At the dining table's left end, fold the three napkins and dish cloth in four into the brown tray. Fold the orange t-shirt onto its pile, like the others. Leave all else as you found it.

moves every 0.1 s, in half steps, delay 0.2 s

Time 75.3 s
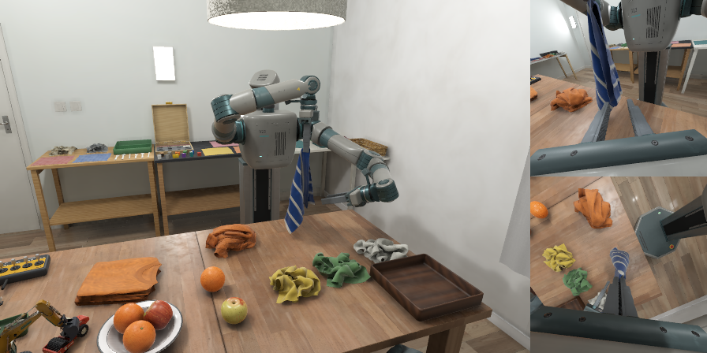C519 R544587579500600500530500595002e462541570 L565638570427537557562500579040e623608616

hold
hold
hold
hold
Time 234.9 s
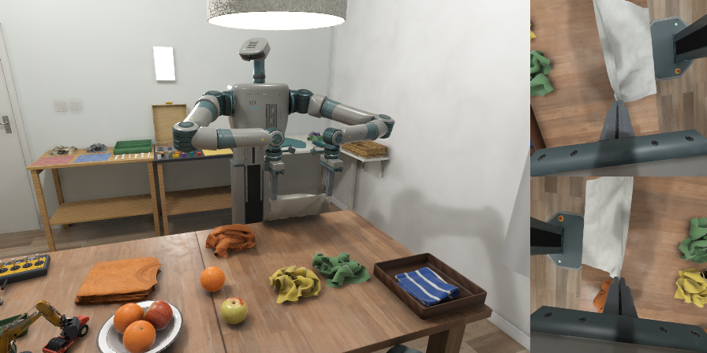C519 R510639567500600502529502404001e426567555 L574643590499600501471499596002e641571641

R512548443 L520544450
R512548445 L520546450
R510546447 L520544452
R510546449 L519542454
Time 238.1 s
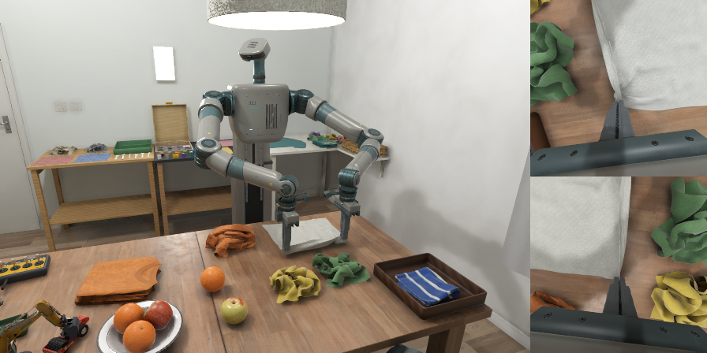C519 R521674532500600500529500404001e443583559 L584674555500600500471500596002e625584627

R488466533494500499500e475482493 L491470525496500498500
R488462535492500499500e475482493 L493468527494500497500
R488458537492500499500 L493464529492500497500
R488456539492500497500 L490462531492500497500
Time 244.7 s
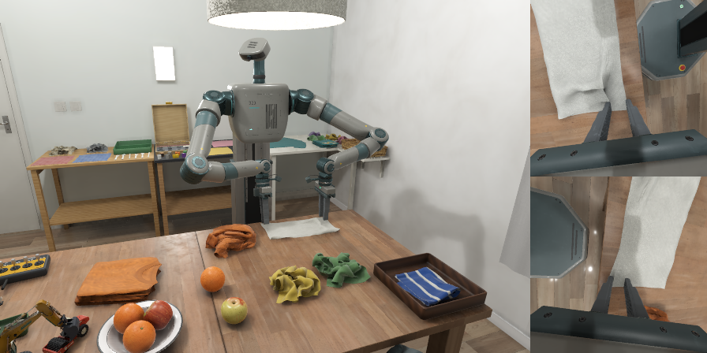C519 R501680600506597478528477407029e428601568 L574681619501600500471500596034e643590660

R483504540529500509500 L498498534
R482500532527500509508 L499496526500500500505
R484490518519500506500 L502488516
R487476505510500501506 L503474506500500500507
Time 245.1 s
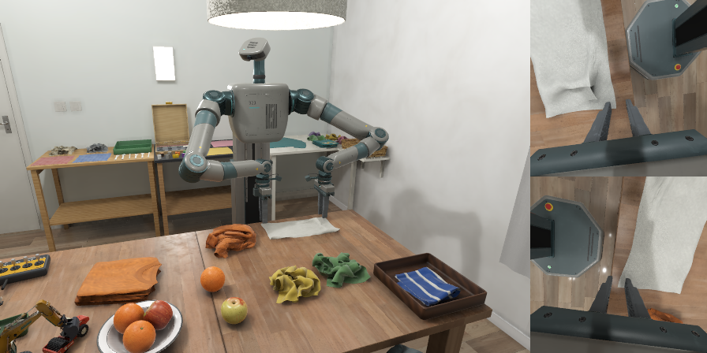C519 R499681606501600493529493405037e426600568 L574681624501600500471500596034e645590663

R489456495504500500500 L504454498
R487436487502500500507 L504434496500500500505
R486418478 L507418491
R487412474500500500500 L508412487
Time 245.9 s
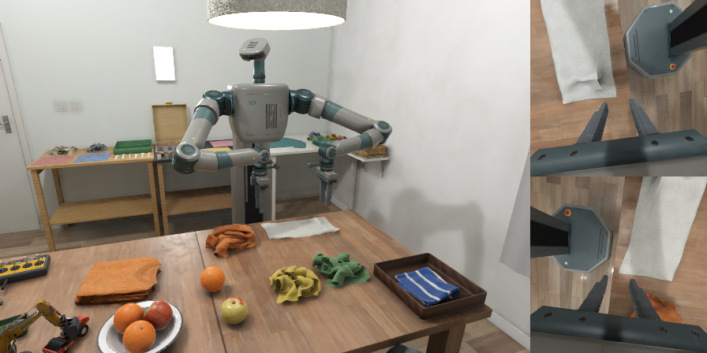C519 R495663603499600500529500404050e421588562 L576663623501600500471500596050e648580664

hold
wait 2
R498498500 L496498502
R496498500
hold
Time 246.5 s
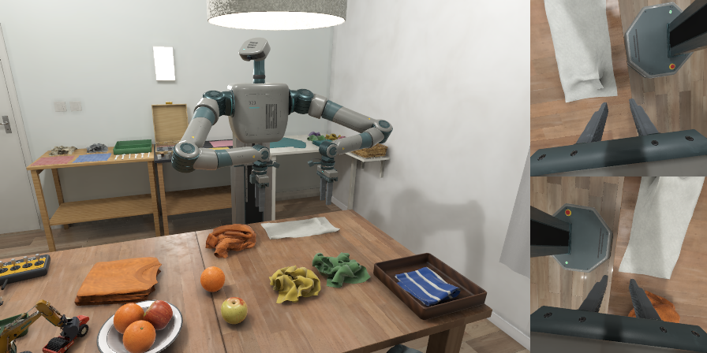C519 R495662602499600500529500404050e421588562 L576662623501600500471500596050e648580663

hold
hold
R523504489500500500492 L495502491500500500492
R549510475500500500483 L490506481500500500483
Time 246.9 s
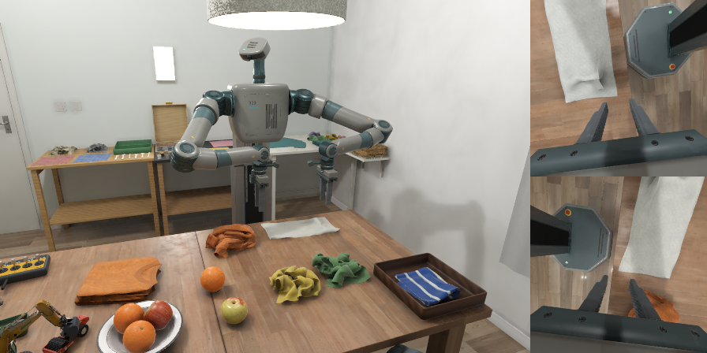C519 R495662602499600500529500404050e421588562 L576662623501600500471500596050e648580663

R564512465 L487510472e487504468
R566514465500500500492 L487512472500500500492
R562514467 L487512474
R557516472498500498492 L487512476500500500492
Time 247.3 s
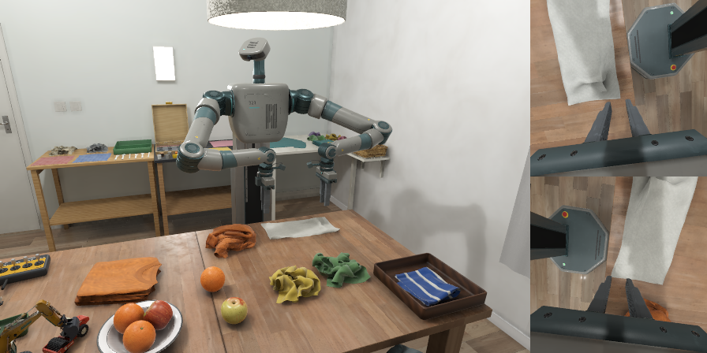C519 R506665596499600500529500404025e429588561 L574665618501600500471500596025e646581659

R553516476 L488512479
R551518478500500498492 L488514481500500500492
R547518479500500498500 L490516483
R542520481500500498492e536502502 L490518485498500500492
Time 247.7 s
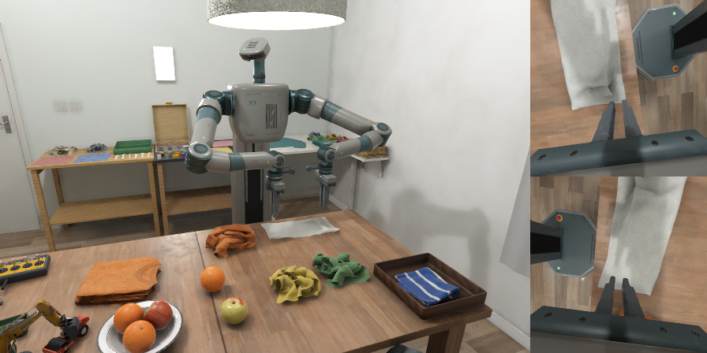C519 R514668592499600500529500404008e437589561 L572667615501600501471499596008e644583655

R538520486 L491518487
R533520490 L491518489
R531522493 L491520491
R529526493 L493524491500500500500
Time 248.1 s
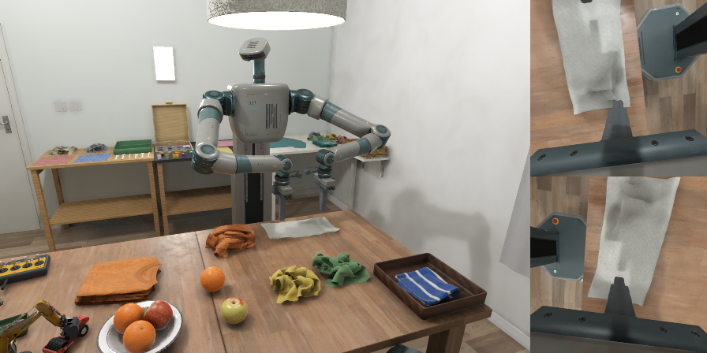C519 R522671589500600500529500404000e443590562 L571670612501600500471500596000e642585653

R527528495 L493526493
R523530497 L495528493
R516528498 L494526495
R512524499 L494524497
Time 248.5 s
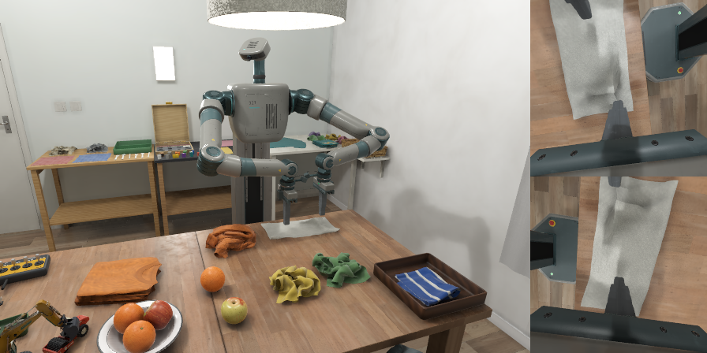C519 R527676588500600500529500404000e447592563 L570675610500600500471500596000e641588652

R506518501 L496522500
R502514500 L498518502
R498510502 L498514502
R498508502 L498512500
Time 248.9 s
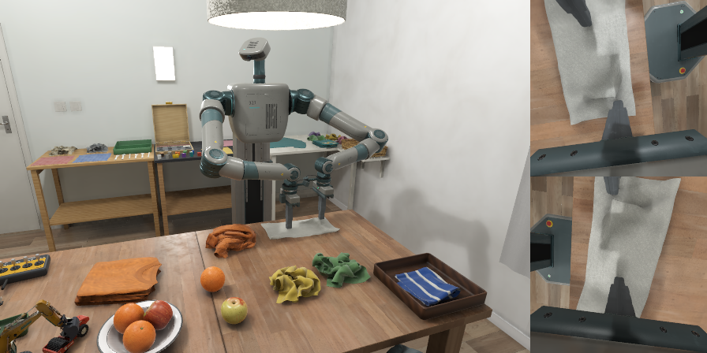C519 R529680587500600500529500404000e449594565 L570679610500600500471500596000e639590652

R498506502 L498510500
R498504502 L498508502
R498502502 L498504502
hold
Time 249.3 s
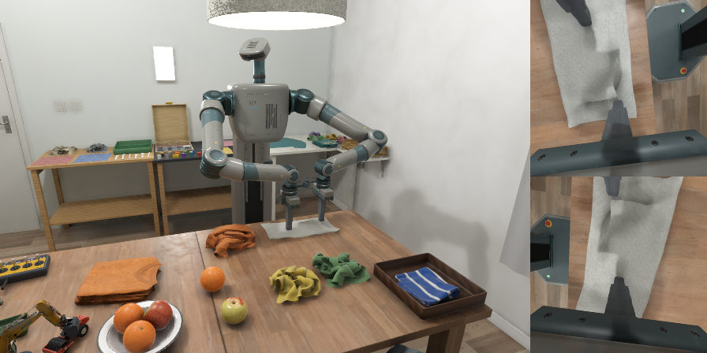C519 R529682587500600500529500404000e449595565 L570682610500600500471500596000e639591652

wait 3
L503500506
L509500511500502502500
L512500515
L514500518
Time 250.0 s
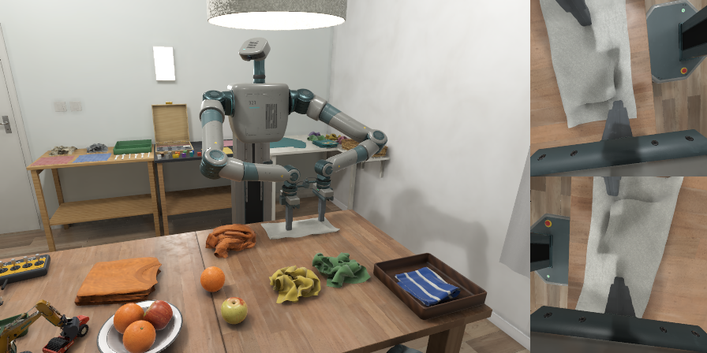C519 R529682587500600500529500404000e449595565 L571682611500600500471500596000e640591653

L512500517
L512500515
L514500516
L514500516
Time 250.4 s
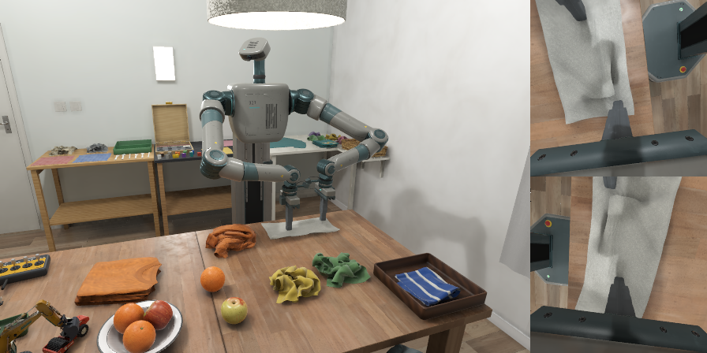C519 R529682588500600500529500404000e449595565 L573682613499600500472500596000e642590657

L514500516
L512498515
L511492513
L507482511
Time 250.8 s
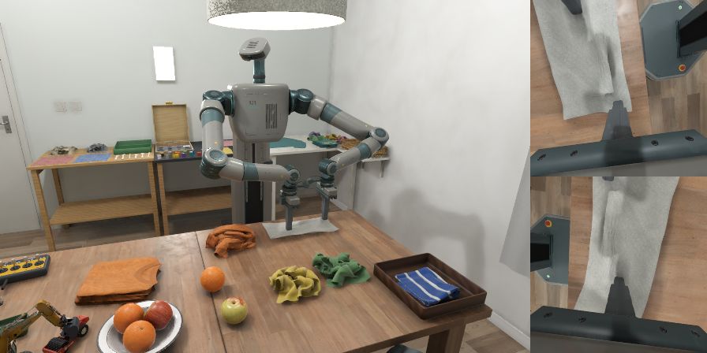C519 R529682588500600500529500404000e449595565 L576682615499600500472500596000e643589660

L502456504
L500434502
L498444502
hold
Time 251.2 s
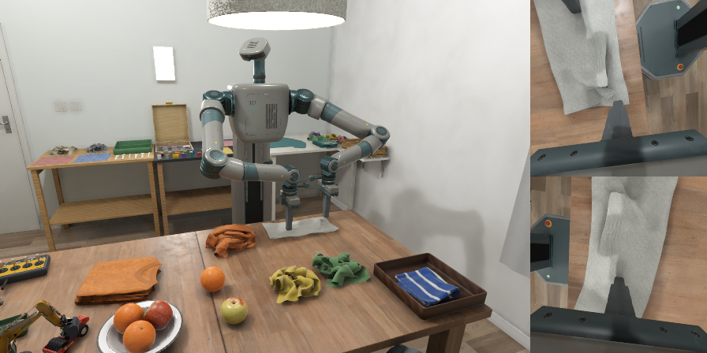C519 R529682588500600500529500404000e449595565 L577674616499600500472500596000e645586661

R498500500 L498490502
hold
hold
L495500493500498498528
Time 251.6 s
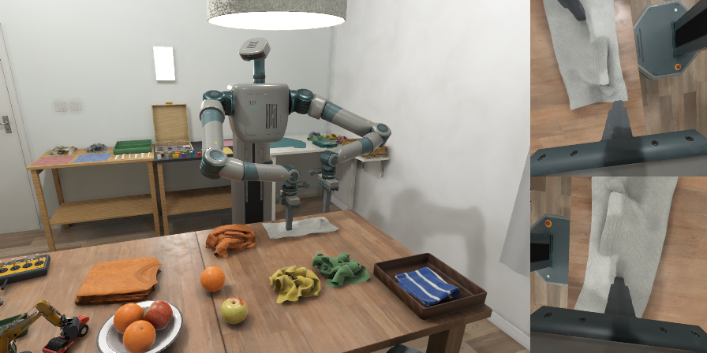C519 R529682587500600500529500404000e449595565 L577672616499600500472500596000e646584661

L491504487500498498540
L490506483500498498540
L490506485500500500523e491502477
L493504489500500500500
L494500495
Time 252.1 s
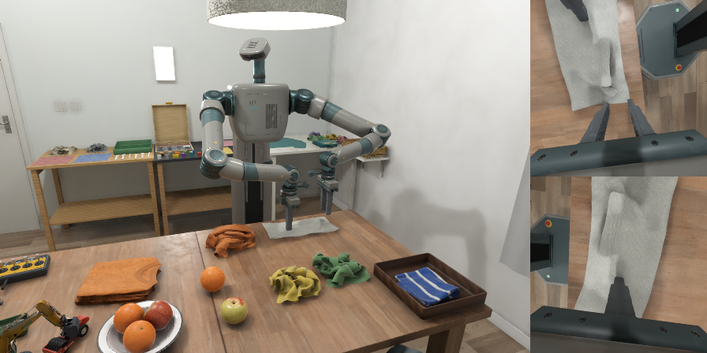C519 R529682587500600500529500404000e449595565 L575673614500600500471500596055e644585658

hold
hold
L494506495500500500497
L489516489
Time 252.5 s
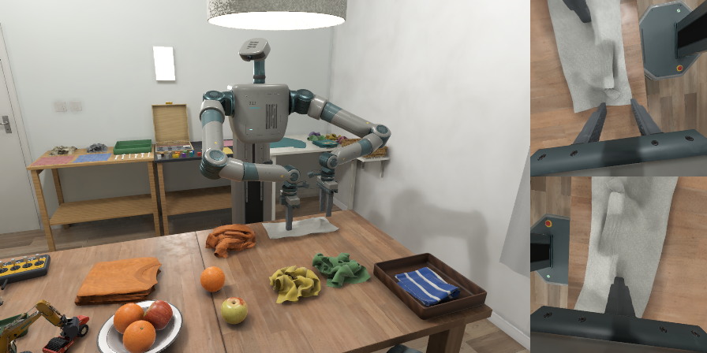C519 R529682587500600500529500404000e449596565 L575673613500600500471500596056e644585657

L488522485500500500497
L488522485
L491520489
L492518495
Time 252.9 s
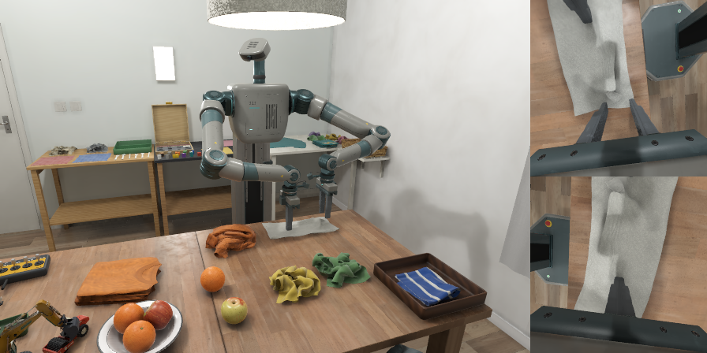C519 R529682587500600500529500404000e449596565 L573677611500600500471500596050e642587654

L496518500
L496516502
L498512502
hold
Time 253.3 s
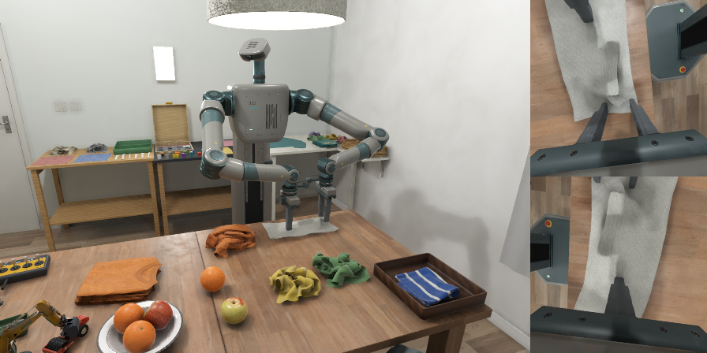C519 R529682587500600500529500404000e449596565 L573680610500600500471500596050e641589654

hold
L498498500500500500482
hold
hold
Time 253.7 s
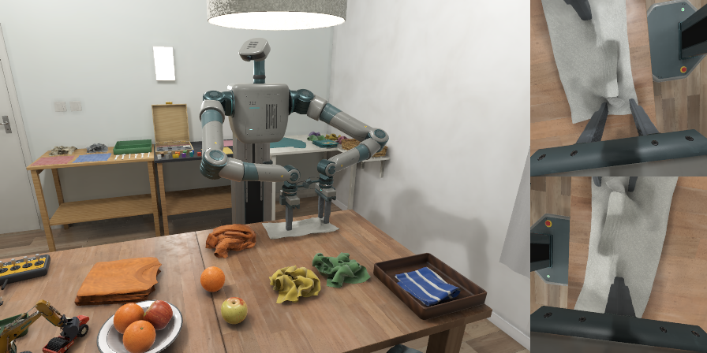C519 R529682587500600500529500404000e449596565 L573681610500600500471500596050e641590654

hold
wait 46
L498498502500500498490
L498498502500500498490
L498498502500500500490
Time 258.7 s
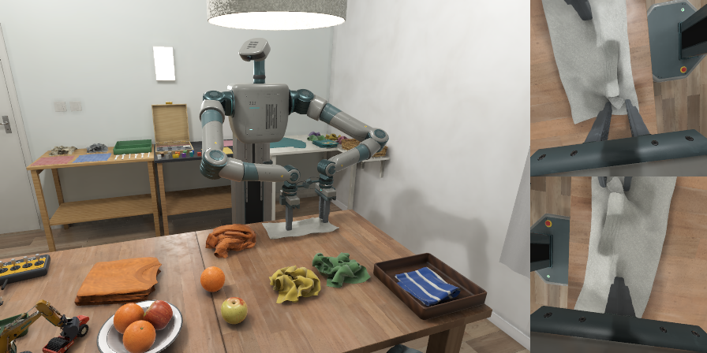C519 R529682587500600500529500404000e449596565 L573681610500600500471500596024e641590654

hold
L498498500498500500497
hold
hold
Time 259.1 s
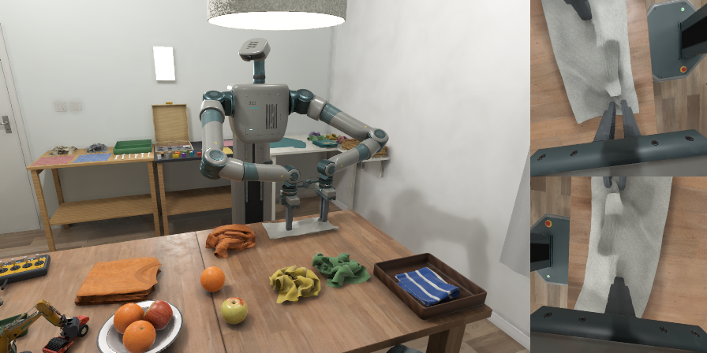C519 R529682587500600500529500404000e449596565 L573681610500600500471500596011e641590654

hold
L498498502500500500494
L498498502500500500494
hold
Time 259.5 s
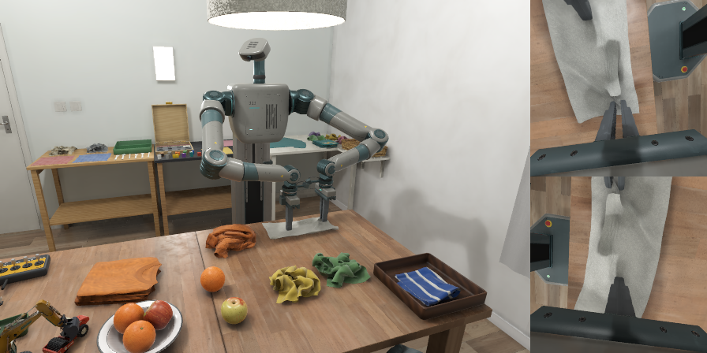C519 R529682587500600500529500404000e449596565 L573681610500600500471500596003e641590654

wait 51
L498490502
L498482502502502500500
L500476502
L500474504
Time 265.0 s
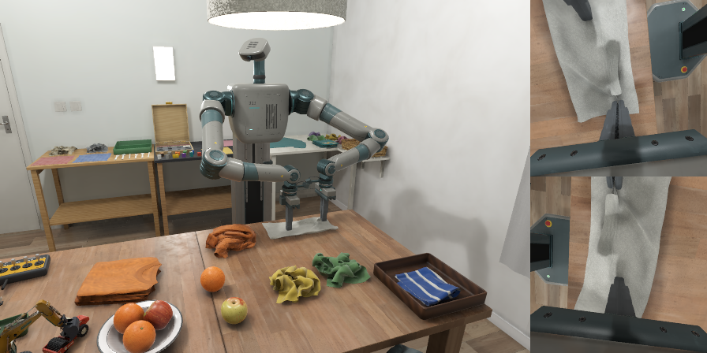C519 R529682587500600500529500404000e449596565 L573680610500600500471500596003e641589654

L499474506
L499474506
L499476508
L499476508
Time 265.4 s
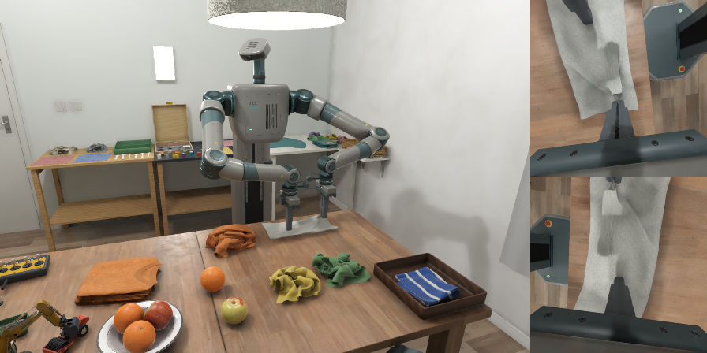C519 R529682587500600500529500404000e449596565 L573676611500600500472500596003e642587654

L499476510
L499478510
L499486508
hold
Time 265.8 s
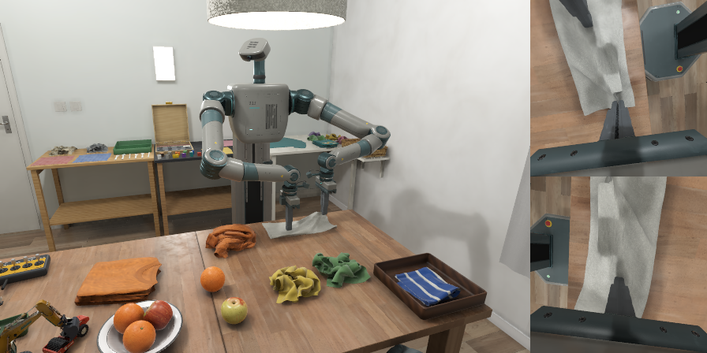C519 R529682587500600500529500404000e449596565 L573672612500600500471500596003e643585655

hold
hold
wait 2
L505502507494500497500
L509506511487500494500
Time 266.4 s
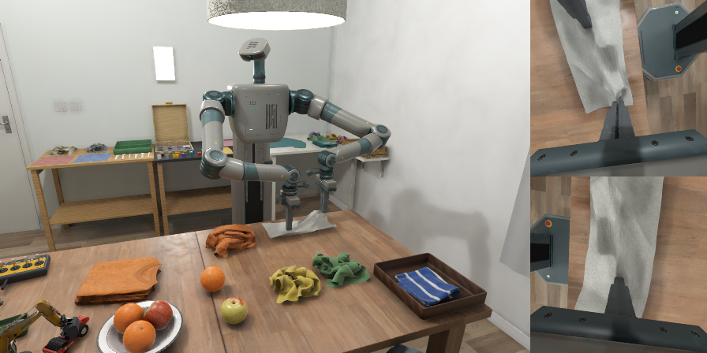C519 R529682587500600500529500404000e449596565 L573671612500600500471500596003e643585655

L512510515483500494500
L510510515481500494500
L509512513481498494500
L505512511483498494500
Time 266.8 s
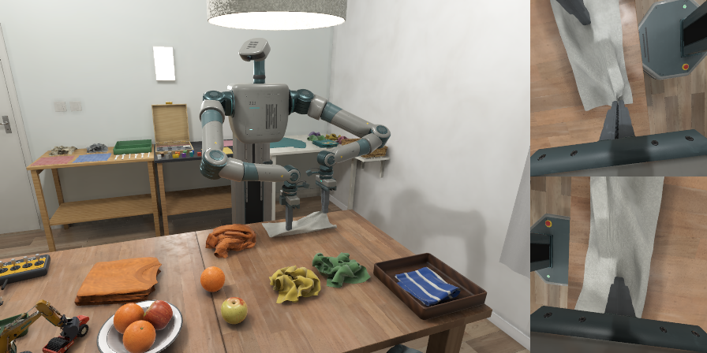C519 R529682587500600500529500404000e449596565 L575673614503600492471509595003e645586660

L503512506485500494500
L499514506488500497500
L499516506490500497500
L497516508490500497500
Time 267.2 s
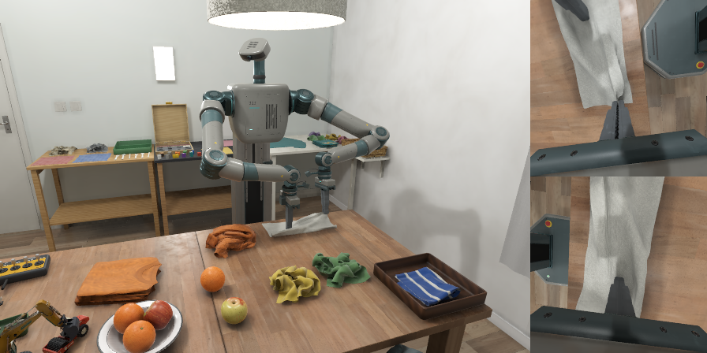C519 R529682587500600500529500404000e449596565 L576675616506598482471519594003e645589665

L497518506490500497500
L497518506492500497500
L500512502494500497500
hold
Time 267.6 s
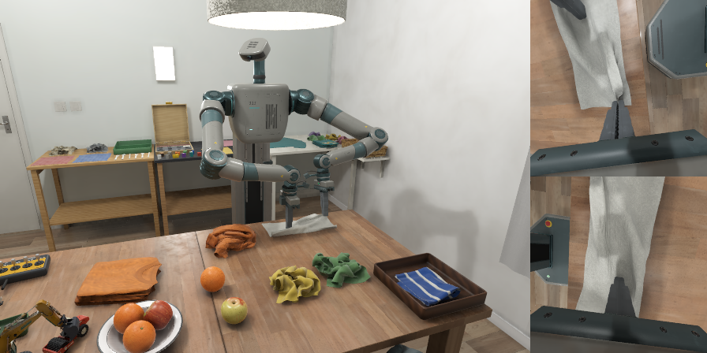C519 R529682587500600500529500404000e449596565 L576679616507597476472525593003e645592667

hold
hold
R498494502 L498498502502500498507
R498486502 L498498502504500500517
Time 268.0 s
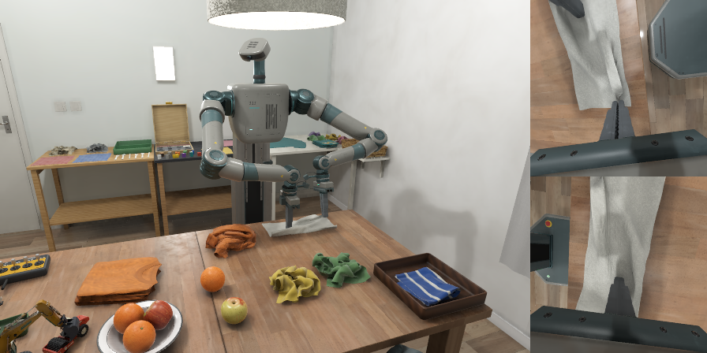C519 R529682587500600500529500404000e449596565 L576680616507597475472526592005e645592668

R498480502 L498496500504500500500
R498476500 L498496500506500501510
R498474502 L498498502506500501500
R498472502500500500510 L498498504506500501500
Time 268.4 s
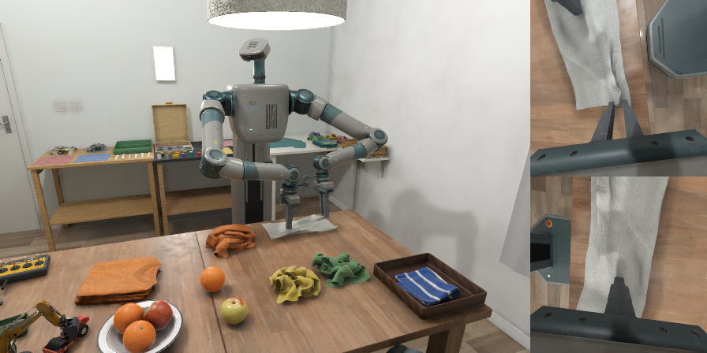C519 R528680587500600500529500404000e448594564 L576679616507597478472524593030e645592667

R496470500500500500508 L497500506508500503500e501488488
R492470499500500500508 L495500509512500503503
R486468498 L494502513514500504500
R480466496500500500506 L492504517514500504500
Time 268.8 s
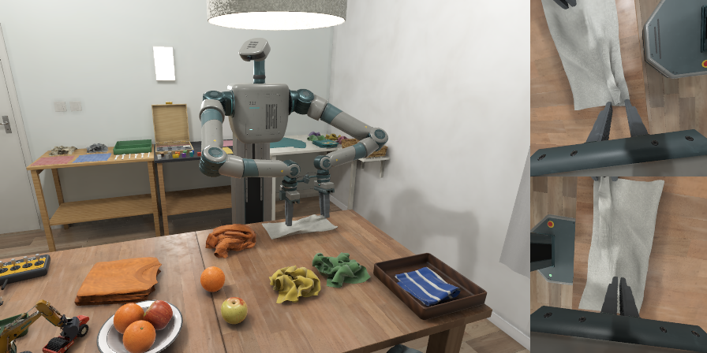C519 R528675587500600500529500404013e448592563 L576680617506598482471518594033e645590665

R477464493 L494504521513500506500
R473464493500498500507 L494502521513500506500
R467462492500494500500 L493500525512500503500
R463460492500488500507 L491500527510500503500
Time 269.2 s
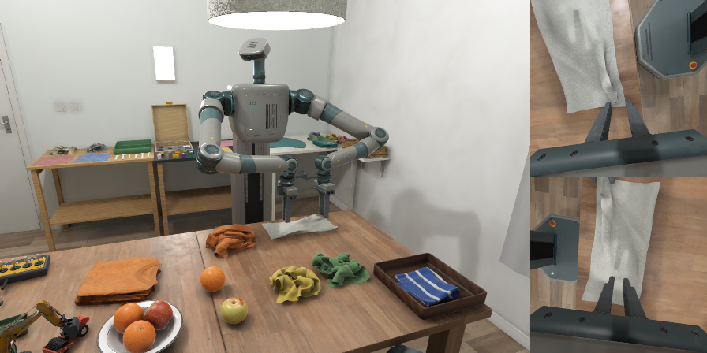C519 R524668586500600500530500404026e444588561 L575681621503600492471508595033e645590664

R455458489500484500500 L491498529510500503500
R449458488500482500506 L490498531508500501500
R449460488500480500500e457460487 L493498527508500501500
R453464489500480500503e459460487 L494498521506498501505
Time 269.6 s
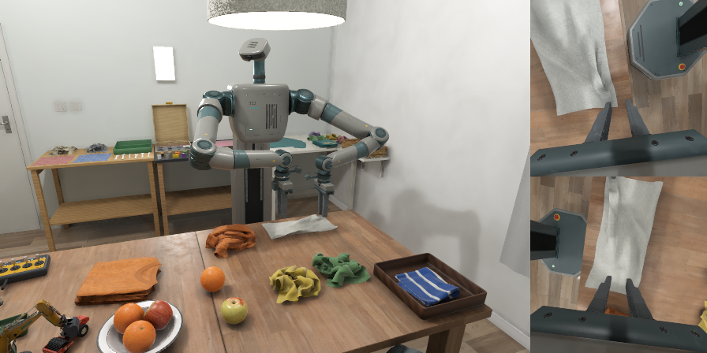C519 R517662584500600500537500407039e437583559 L574681625501600497471504596033e645589665

R461470492500482502500 L497492512504490502500
R465476490500484502500 L498484502502482500508
R471478493500486500500 L499470494502474500500
R473480493500486500505 L497456488500472500504
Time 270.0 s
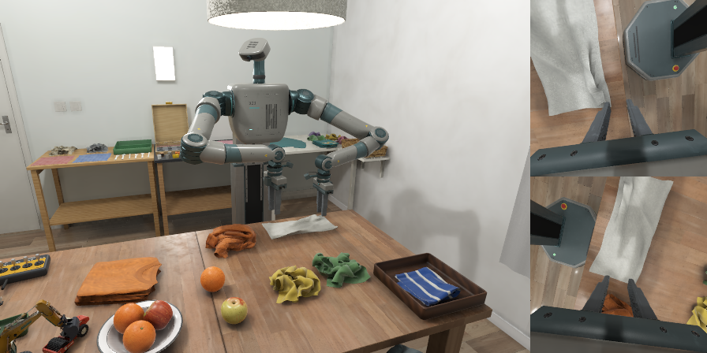C519 R510656582500600499548500413042e430577557 L573679627501600500464500593042e645589665

R476482495500486500500 L498440482500472500500
R478484496500486500500 L499430476500472500504
R482488496500486500500 L499420470500472500500
R486492496500486500500 L500418466500474500500
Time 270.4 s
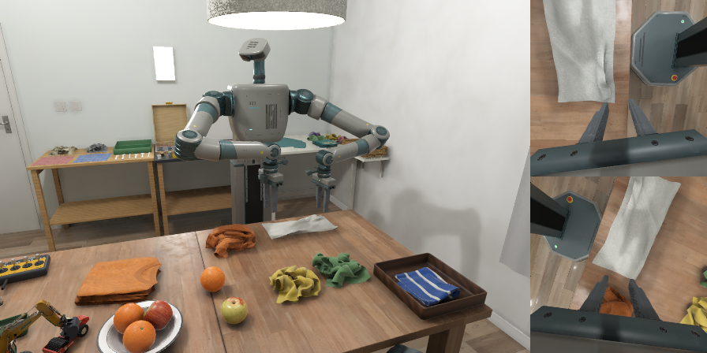C519 R506653581500600499555500416047e426574557 L573671624500600500451500587050e646587664

R490494499 L501440476500482500500
R494496499500496500503 L499470488
hold
hold
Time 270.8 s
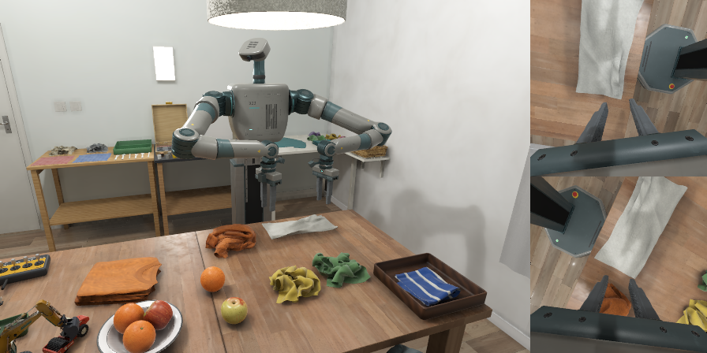C519 R504652580500600500560500420050e424572556 L573660620500600500440500580050e647583661

hold
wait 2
R511500495502488498500 L488498497498486502500e497500494
R523502489504474498500 L479498494494474503500
R532504485506464497500 L471500491491464505500
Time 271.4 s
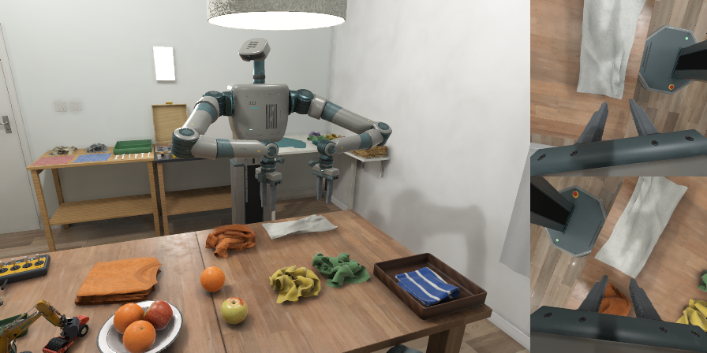C519 R505652580500600500561500421050e424572556 L573660619500600500439500579050e647583660

R536506484506462497500 L467502488491462505500
R538508488507462495500 L465504488491462505500
R542510489507462495500 L463504488491462505500
R541514493507462495500 L463506488491462505500
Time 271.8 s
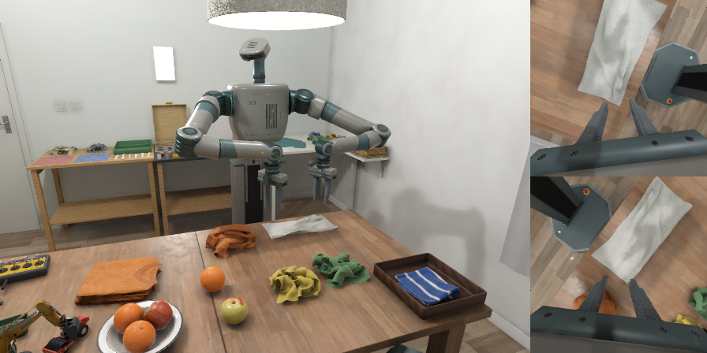C519 R512654577502600505579502439050e428571556 L567660617498600494421502561050e644586659

R543514495507462495500 L461506488491462505500
R542516499507464495500 L461508488491462505500
R542516503507464495500 L461508488491462505500
R542518507507464495500 L459508485491462505500
